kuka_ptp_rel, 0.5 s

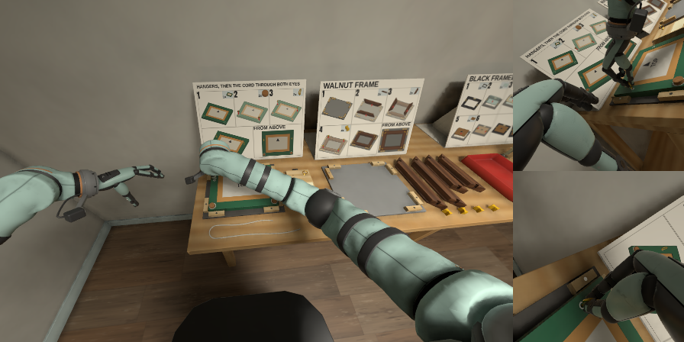R joints 65 5 -48 77 50 -96 77, 537 109 44, 1 0 -100, 95 31 1, 0, tips 11 34 104, 14 42 105, 6 37 59. L joints 12 71 -5 117 109 -54 1, 448 276 111, 12 -34 -94, -74 60 -31, 81, tips 13 10 103, 18 -89 104, 3 -90 105. Torso joints 254. Base. Head -5 42. Camera 135 -5 518, 66 -7 -75, -9 -100 1

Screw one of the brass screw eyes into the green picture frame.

R: GRIP(11.7)
R: SET_thumb({thumb_x 0.2, thumb_y -15.5, thumb_z 0.9})
R: SET_index({index_x -1.1, index_y 16.7, index_z 1.3})
R: SET_middle({middle_x 0.0, middle_y 0.0, middle_z 2.3})
